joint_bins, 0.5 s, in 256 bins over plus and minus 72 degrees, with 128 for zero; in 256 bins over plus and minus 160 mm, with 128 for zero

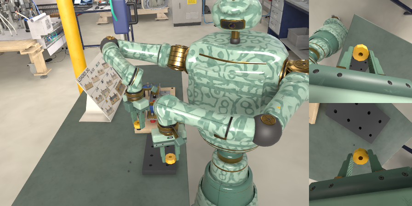R joints 125 68 -118 134 -113 99 -133, 337 -281 1079, 1 0 -100, 26 97 0, 37. L joints 87 -2 -80 81 -142 122 81, 425 -80 1052, -1 0 -100, 66 -75 -1, 37. Torso joints 382. Base. Camera 1023 309 1693, -70 -51 -50, -55 83 -8

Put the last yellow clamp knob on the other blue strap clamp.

128 128 128 128 128 128 128 0 129 118 128 113 129 125 153 63 129 128 128 128
